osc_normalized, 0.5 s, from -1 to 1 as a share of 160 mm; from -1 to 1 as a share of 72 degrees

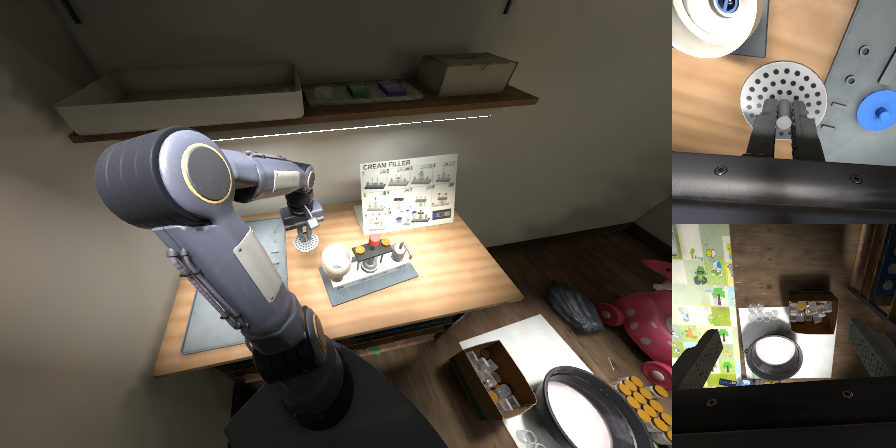R 326 -345 342, 0 0 -100, 47 88 0, 110. L 288 425 212, 0 1 -100, -90 43 1, 12. Base. Head 43 47. Camera 29 54 748, 50 46 -73, 68 -73 0

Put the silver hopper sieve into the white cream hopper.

[0.000, -0.002, -0.001, 0.000, 0.000, 0.000, -1.00, 0.176, -0.560, -0.004, 0.005, 0.000, -0.017, 0.85, 0.000, 0.000, 0.000, 0.000, 0.000]
